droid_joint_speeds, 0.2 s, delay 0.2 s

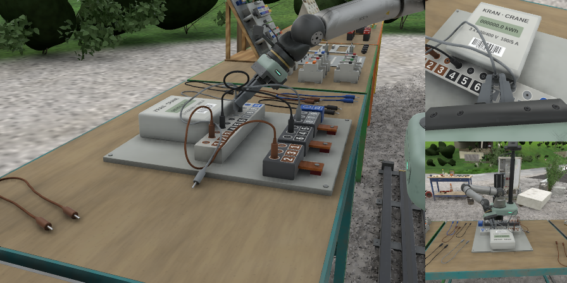R joints 88 79 82 132 73 -35 -152, 513 -83 884, 63 33 -71, 47 -88 0, 11. Torso joints 503. Base. Camera 205 916 1170, 33 -88 -35, -94 -35 -1

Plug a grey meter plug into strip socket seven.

[-0.02, 0.05, -0.09, -0.01, -0.13, 0.02, 0.05, 1.00, 0.000, 0.000, 0.000, 0.00]
